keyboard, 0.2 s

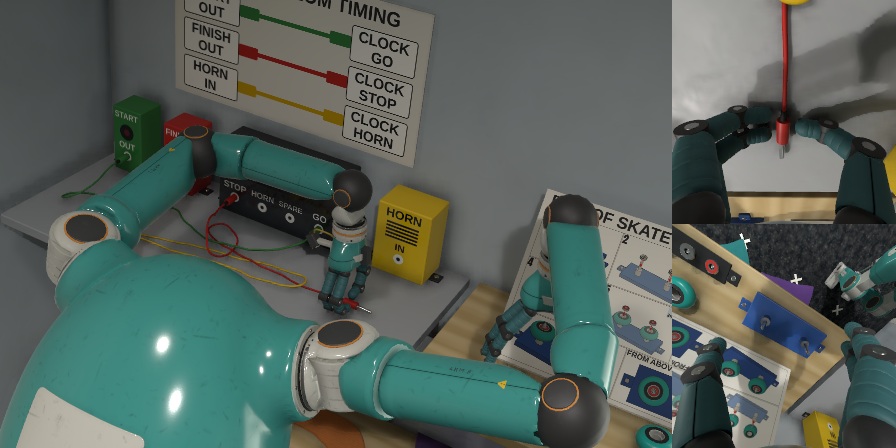R 378 906 1146, -1 100 0, -100 -1 -9, 126, tips 0 -75 146, 12 74 147, -12 74 147. L 106 1050 1431, 5 100 -3, 53 -1 85, 22, tips 0 20 129, 12 -20 130, -12 -20 130. Base. Camera 1051, 4 52 85, 100 -8 0

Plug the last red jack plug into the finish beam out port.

L> f5 thumb 0 5 2 index 0 -3 2 middle 0 -3 2
